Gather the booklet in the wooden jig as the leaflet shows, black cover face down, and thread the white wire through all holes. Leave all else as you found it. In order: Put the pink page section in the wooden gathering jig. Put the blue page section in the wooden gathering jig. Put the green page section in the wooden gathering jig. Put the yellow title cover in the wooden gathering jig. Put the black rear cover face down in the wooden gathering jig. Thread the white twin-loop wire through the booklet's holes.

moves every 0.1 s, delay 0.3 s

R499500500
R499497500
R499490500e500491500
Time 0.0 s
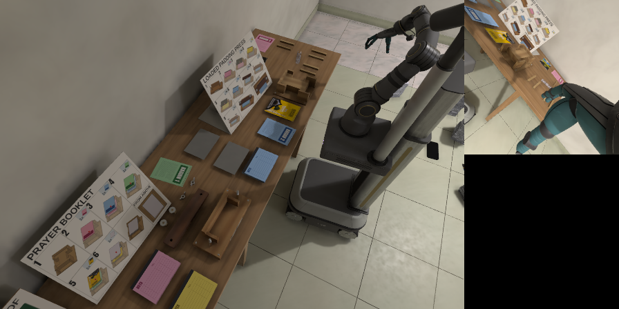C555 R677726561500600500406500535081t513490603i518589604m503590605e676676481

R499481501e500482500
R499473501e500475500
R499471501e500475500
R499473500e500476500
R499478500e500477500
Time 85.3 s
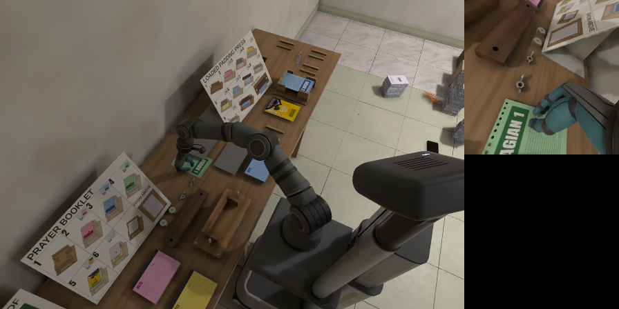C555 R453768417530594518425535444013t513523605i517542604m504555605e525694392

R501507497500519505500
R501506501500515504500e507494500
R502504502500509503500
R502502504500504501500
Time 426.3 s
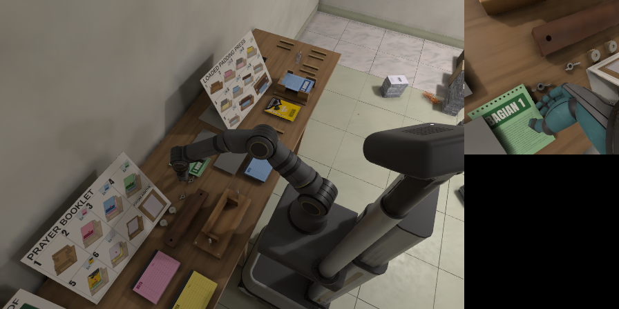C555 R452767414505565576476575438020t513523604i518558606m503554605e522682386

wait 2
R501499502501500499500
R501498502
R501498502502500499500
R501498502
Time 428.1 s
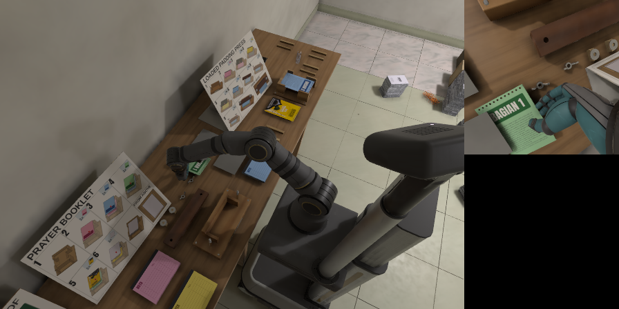C555 R452764414509562578479578441020t513523604i517558606m503554605e521682384

hold
Rm500507500
Rm501512500
Rm501512500
Rm500512500
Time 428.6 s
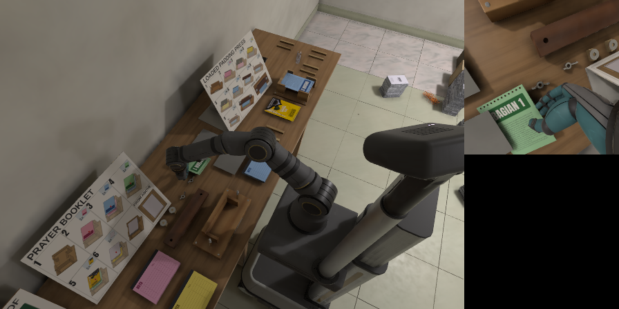C555 R452763414509561579479578442020t513523604i517558606m503554605e521682384

hold
hold
hold
Rm500501500
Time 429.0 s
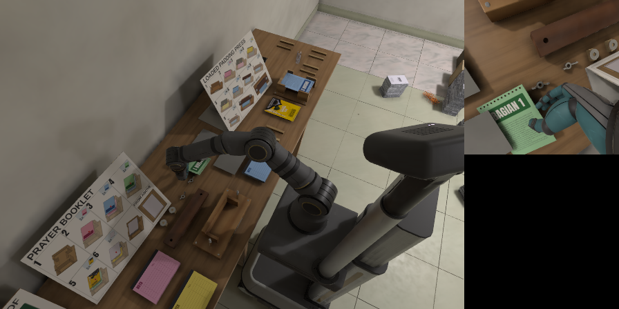C555 R452763414509561579479578442026t513523604i517558606m504566605e521682384

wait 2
R500500502500501499500
R500500503500502498500
R500500503500503497500
R500500503500503497500
R500500503499503497500
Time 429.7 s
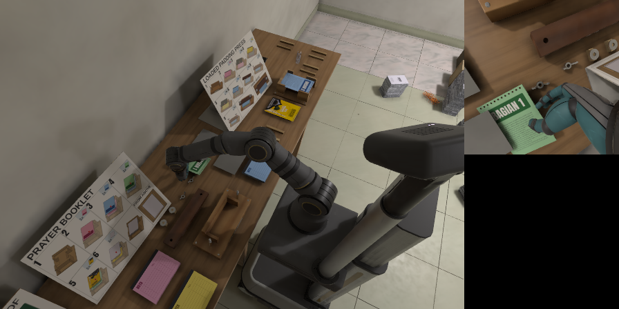C555 R452763414510561579479578442029t513523604i518557606m503572605e521682384

R500500503499503498500
R500500503500504498500
R501500502500504498500
R500500503500503497500
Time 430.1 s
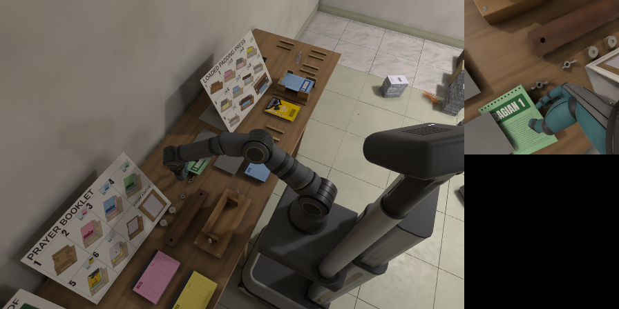C555 R452763414515561578480579442029t513523604i518557606m503572605e519685384

R500499503499503497500
R500499503499503497500
R500500503499503498500
R500500502500503498500
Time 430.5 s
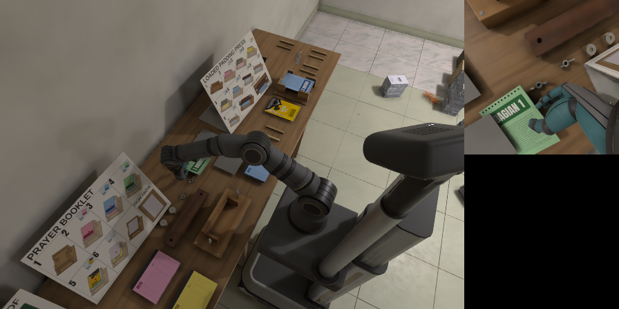C555 R452763414520562576479579442029t513523604i518557606m503572605e517687384

R500500502500504498500
R500500502500504498500
R500500502499504498500
R500500502500504499500
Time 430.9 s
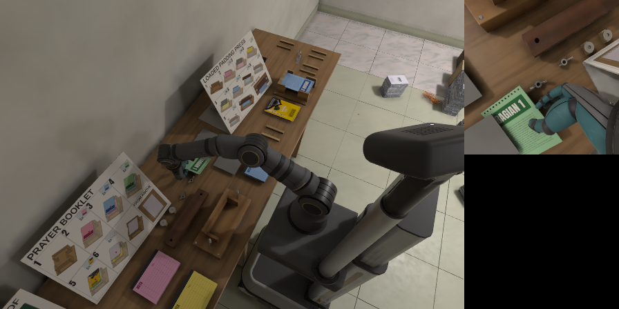C555 R451763415524562575480579442029t513523604i518557606m503572605e516690384

R500500502500504499500
R501499502500504499500
R501500502499503499500
R501500502500503499500
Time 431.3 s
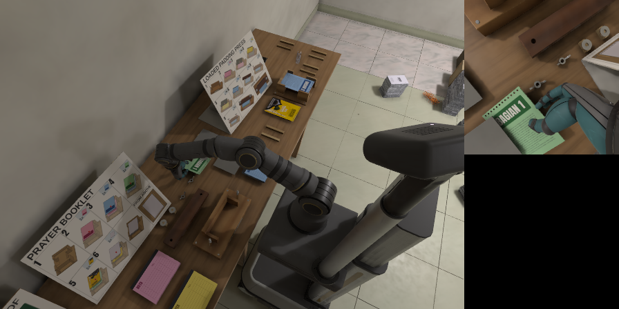C555 R451763415530562573478579442029t513523604i518557606m503572605e514693384

R500500502500504499500
R500500502500505499500
R500500502500505499500
R500499502500505500500
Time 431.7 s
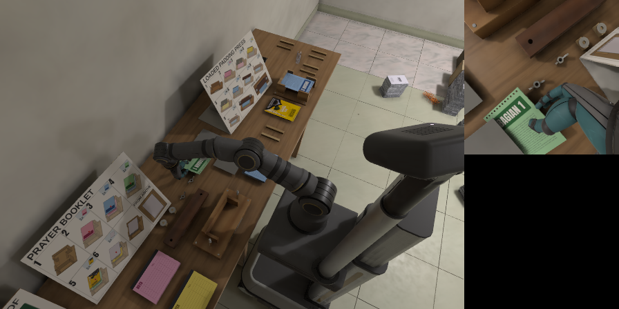C555 R451763415534562571477579443029t513523604i518557606m503572605e513695383

R501500502500504500500
R501499502500505500500
R500500502500505500500
R500499502500505500500
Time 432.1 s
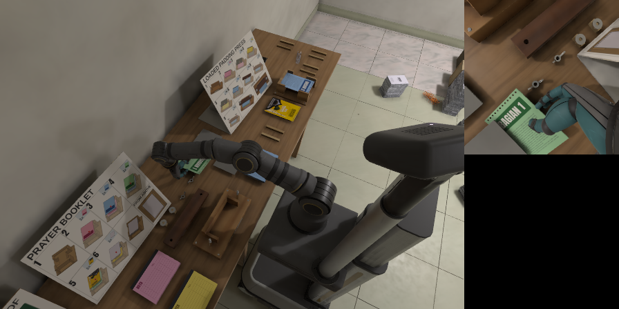C555 R451763415539561569474579444029t513523604i518557606m503572605e512698383

R500500502500504500500
hold
hold
hold
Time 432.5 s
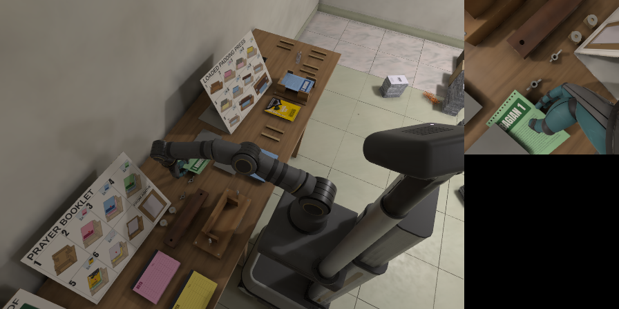C555 R451763415543562566470579446029t513523604i518556606m503572605e511700383

R501500501500502500500
R501500501501504500500
R501500502501505500500
R501500502501505500500
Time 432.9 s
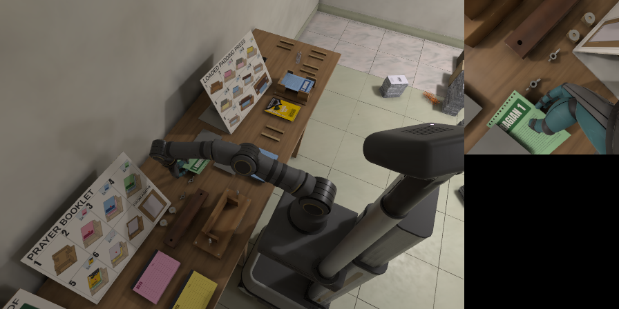C555 R451763415545562565469579447029t513523604i518556606m503572605e511701383

R501500502500505500500
R501500502500505500500
R501500502501505500500
R501500501501505500500
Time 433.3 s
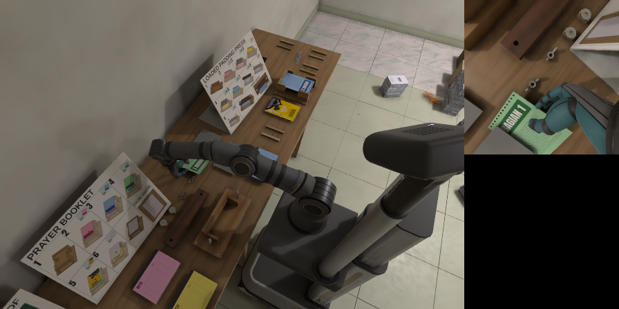C555 R451763415549561562466579449029t513523604i518557606m503572605e510702383

R501500502501505500500
R501500502501506500500
R501500502501505500500
R501500502501505500500
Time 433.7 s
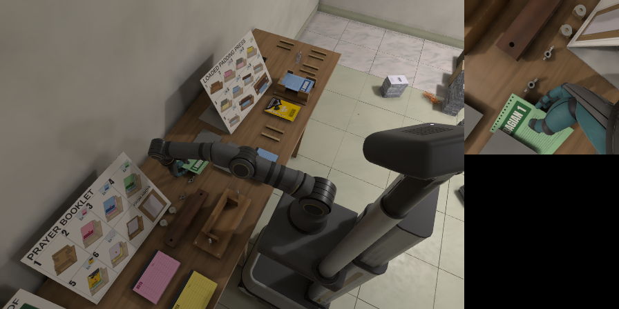C555 R451763415553561559462579452029t513523604i518556606m503572605e510704382

R501499501501505500500
R501500501502505501500
R501500501502505501500
R501500501502505501500
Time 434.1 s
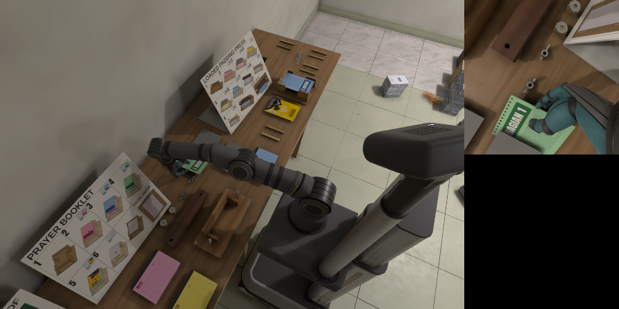C555 R452763415557560556459580456029t513523604i518557606m503572605e509707382

R501500501502505501500
R501500501502505501500
R501499501502505501500
R501500501502505501500
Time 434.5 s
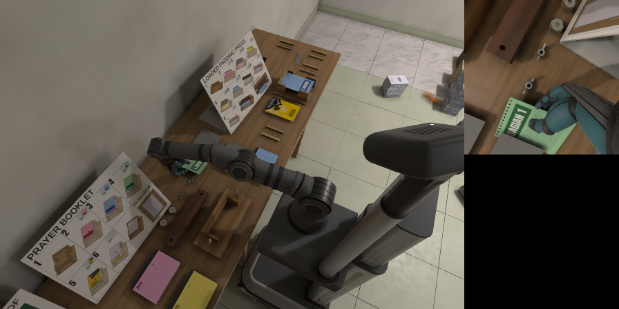C555 R452763415560560554455580460029t513523604i518557606m503572605e509707382

R501500501502505501500
R501500501502505501500
R501500501502504501500
R501500501502504501500
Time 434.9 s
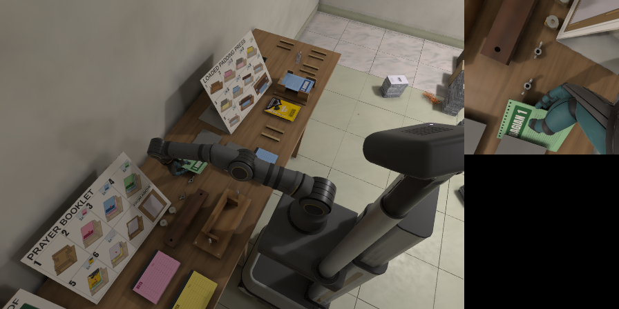C555 R452763415562559551452580465029t513523604i518556606m503572605e509707381

R501500501503504501500
R501499501503505501500
R501499501503504501500
R501500501502504501500
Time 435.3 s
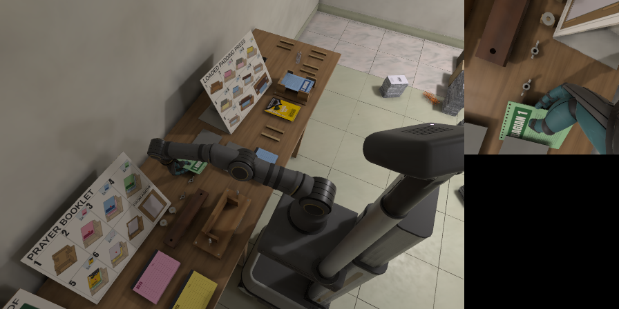C555 R452763415564559549449581470029t513523604i518556606m503572605e509707381

R501500501502504501500
R501500501502505501500
R501500501503505501500
R501500501503504501500
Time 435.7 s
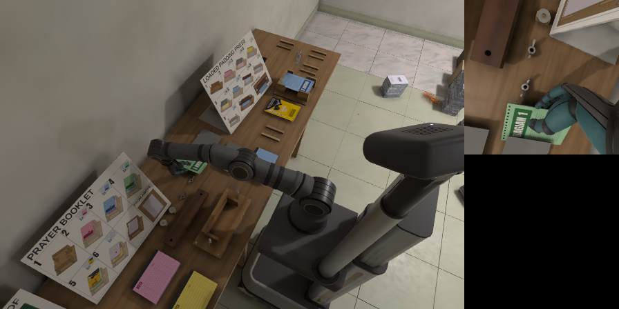C555 R452763415566558548447581475028t513523604i518556606m503572605e509706381

R501500501503504501500
R501499501502504500500
R501499501501503500500
hold
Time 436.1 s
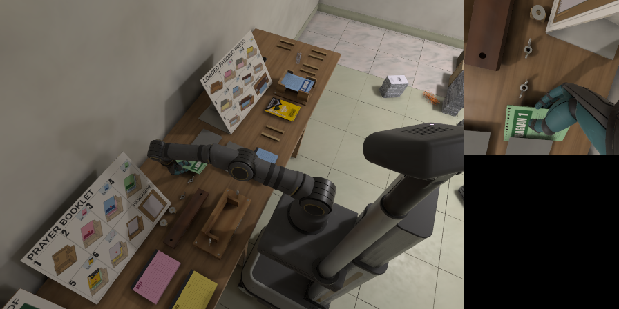C555 R452763415568557545444581482028t513523604i518556606m503572605e509705381

R501500501
hold
hold
Ri500507500
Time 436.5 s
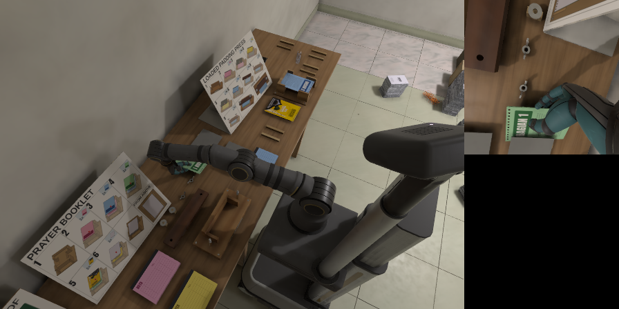C555 R452763414569557544443581485028t513523604i518556606m503572605e509706380

Ri500514500
Ri499515500
Ri499517499
Ri500508500
Ri501500500
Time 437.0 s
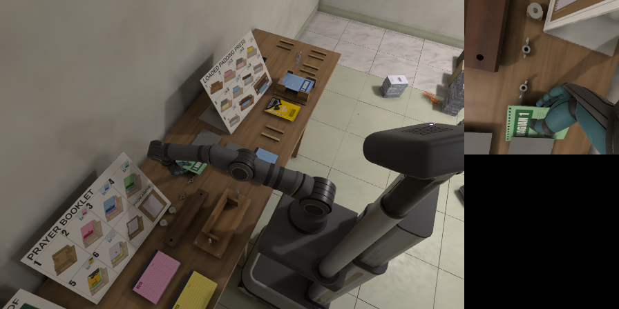C555 R453763415569557544443581485032t513523604i518562606m503572605e509706380

Ri501496500
Ri500496500
hold
hold
R501499501500499500500
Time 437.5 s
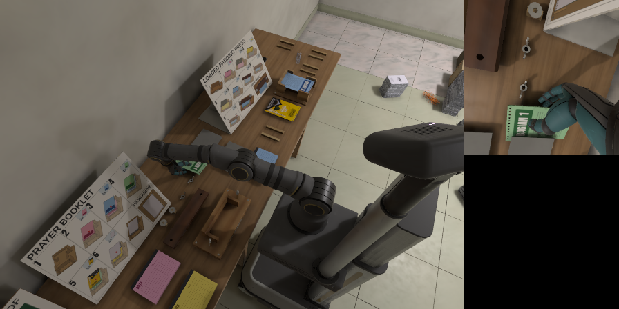C555 R453763415569557544443581485037t513523604i518572606m503572605e509706380

R501499502
R502499503499498500500
R502499504499497500500
R502499504498495500500
R502499504497492500500
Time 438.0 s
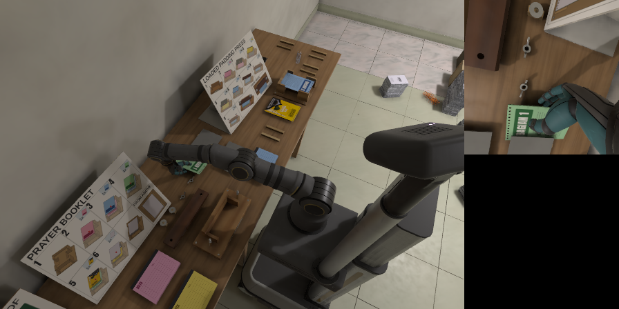C555 R453763415569557545444581484036t513523604i518572606m503572605e509705381

R502499505496490499500
R502499505496489499500
R501498504496489499500
R501498504497488499500
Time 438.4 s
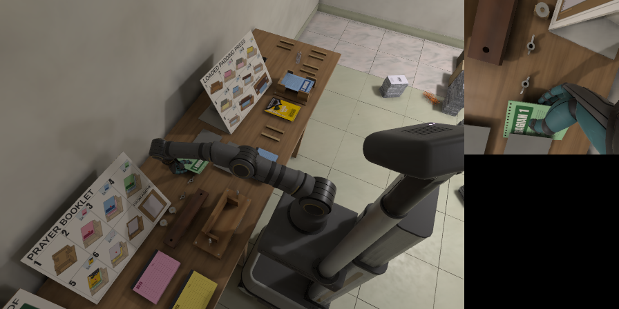C555 R453763416566558548445581477036t513523604i518572606m503572605e510703382

R501499504498487499500
R501499504498487499500
R501499503498487499500
R502499503498487498500
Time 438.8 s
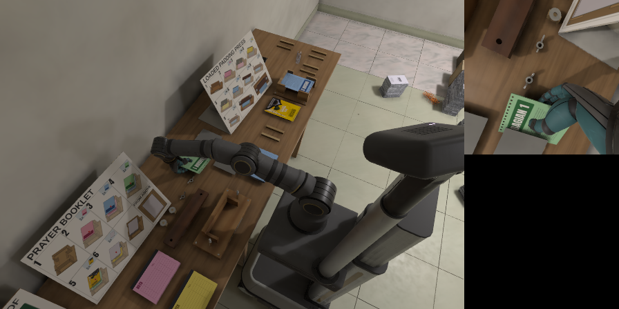C555 R453762418559559555451580466036t513523604i518572606m503572605e511701383

R501499503499486498500
R501499504499486498500
R501499503499487498500
R501499503499487498500
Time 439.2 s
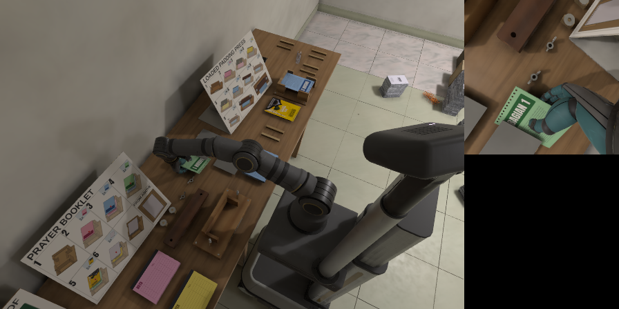C555 R453762420550560563459580456036t513523604i518572606m503572605e512698384

R501499503499487498500
R500499503500487498500
R500499502500491499500
R500499501
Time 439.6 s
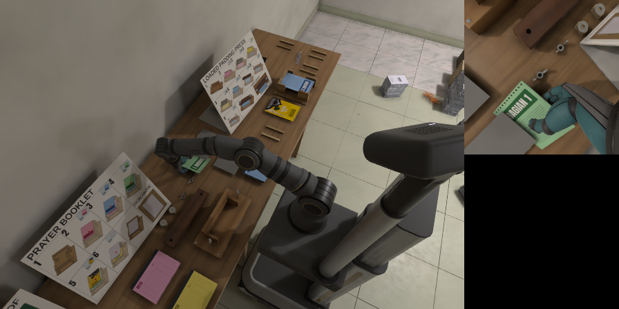C555 R453762421541559569468581450036t513523604i518572606m503572605e514695384

hold
hold
Ri500496500m500494500
R500501500501501500500i500490500m500489500
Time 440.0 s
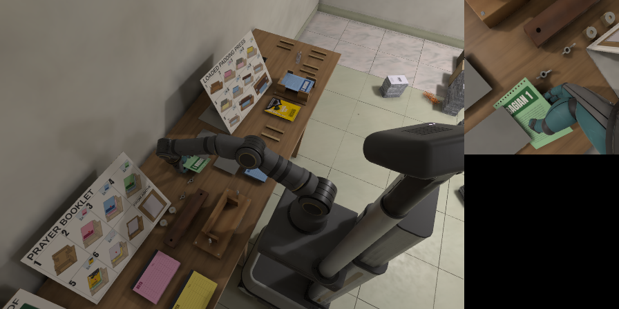C555 R453762421533559574476581446036t513523604i518572606m503572605e514693385

R500502500501501499500i500489500m500488500
R500502499i500488500m500488500
R499502499502500499500t500503499i500498499m500500499
R499502499t500508498i500497499m500500499
R499503499502501499500t500498500i500498500m500499500
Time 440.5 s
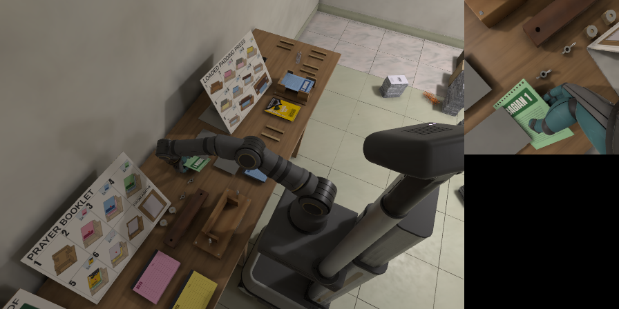C555 R453762421534558574476581447027t513523604i518563606m503563606e514694384

R499503498t500500499i500494500m500495500
R499502498502501499500t500503499i500493499m500495499
R500502499t501507498i500493498m500496499
R500502499502500499500t500496501i500501500m500501500
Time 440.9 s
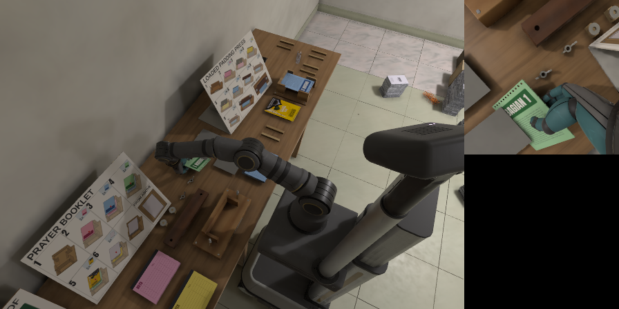C555 R452763421535556575477583449020t513526604i518557605m503559605e513695384

R499502499t500498501i500500501m500500501
R499502499501500500500t499494502i500504501
hold
R501500501
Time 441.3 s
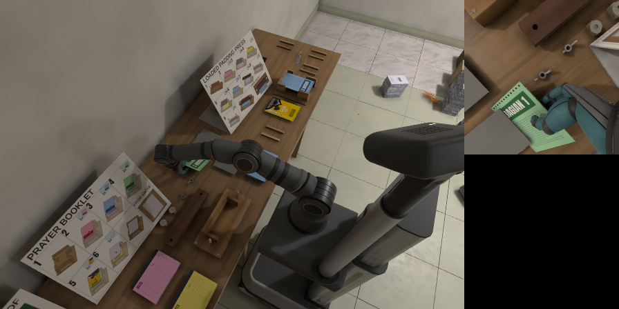C555 R452764420536554576477584451014t513527603i518552605m503555604e512696383

hold
hold
hold
hold
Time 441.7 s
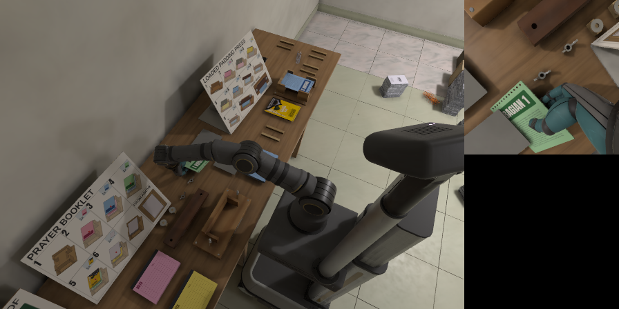C555 R452765420536553577477585452019t513524604i518555605m503555605e512697382

R500500500501501499500t500505500i500495500m500495500
R499501500
R499502500502501499500t500505500i500495500m500495500
R499502500t500505500i500495500m500494500
R499501500502500500500t500505500i500495500m500495500
R499501501t500505500i500495500m500494500
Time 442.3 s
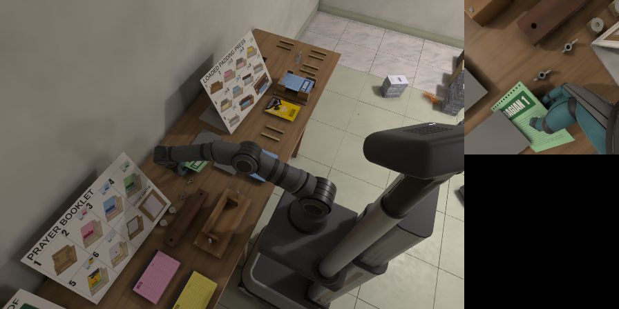C555 R452765420537552577478585453013t513527605i518552605m503552605e511698382

R500501501501500499500t500505500i500495500m500495500
Rt500505500i500495500
Rt500504498i500498498m500498498
Rt501508496i499496497m501497497
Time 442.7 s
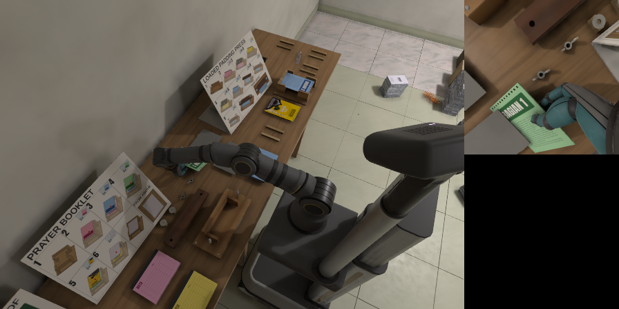C555 R451766420537551578478586455002t513532605i518546606m503546606e511699381

Rt501511495i499494497
R500499499
R498498495
R495497491499500501500t501509497m500496498
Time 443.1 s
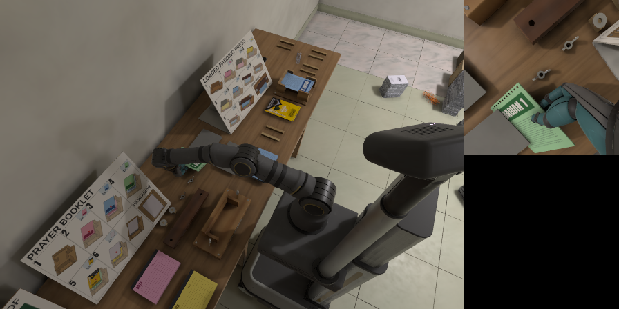C555 R451766420538550578478587455000t513533604i518544605m503544605e510700381

R494495488497500502500
R495491489495500503500
R498484495491500505500
R501478502487500506500
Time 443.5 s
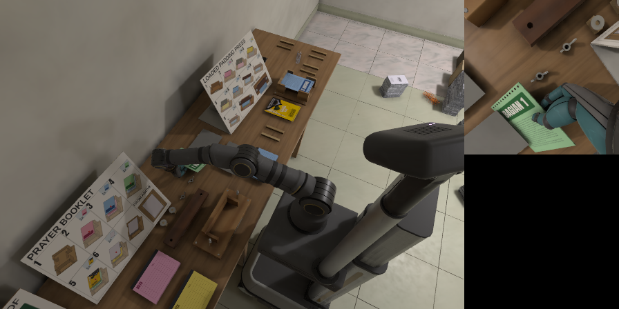C555 R451765418538550578478586455000t513534604i517544605m504545605e510700380

R503473507485500508500
R504474508485500508500
R503482506490500505500
R502492503495500502500
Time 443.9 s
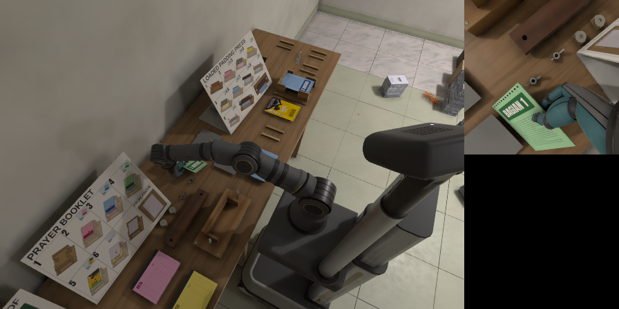C555 R449762416535558574475582448000t513534604i517544605m504544605e512696382

hold
hold
hold
R505481501
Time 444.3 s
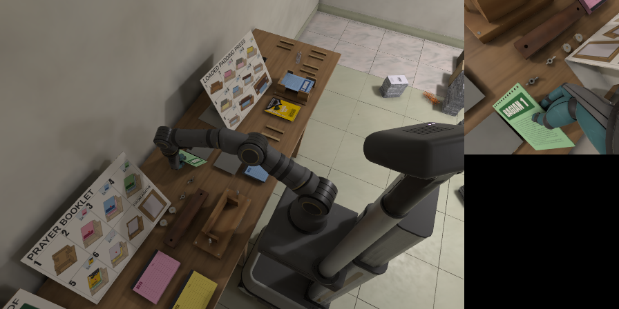C555 R450754417530572563469570436000t513534604i517544605m504544605e516692386

R512464501
R527456503e526463504
R541461505500501499500e537457505
R554472509
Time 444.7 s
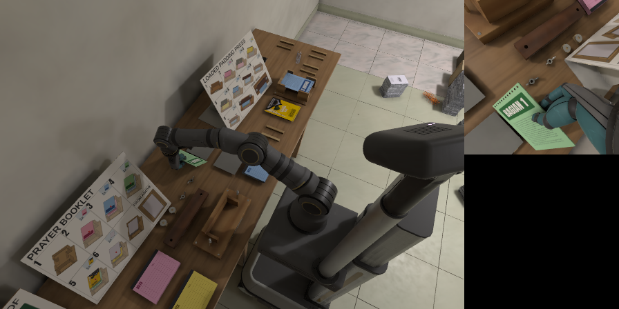C555 R450753418530572563469570435000t513534604i517544605m504544605e517691386

R563481511
R567487515
R567489519
R564492528
